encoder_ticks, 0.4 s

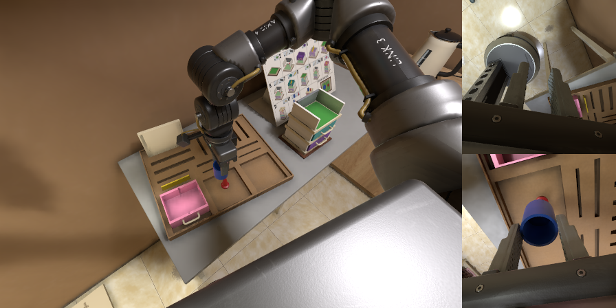R joints 106 20 -115 120 -66 3 95, 439 -146 146, 1 0 -100, 100 5 1, 43. L joints 151 52 -134 125 -77 32 -147, 399 385 347, 0 0 -100, 87 -50 0, 26. Torso joints 823. Base. Camera 118 -31 641, 55 -26 -79, -42 -91 0
3252,2274,739,3414,1299,2083,3126,43,3764,2639,525,3472,1167,2414,375,26,823,0,0,2048

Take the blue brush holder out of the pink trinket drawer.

3237,2430,675,3419,1311,2038,2967,35,3763,2639,525,3473,1168,2411,375,26,824,0,0,2048
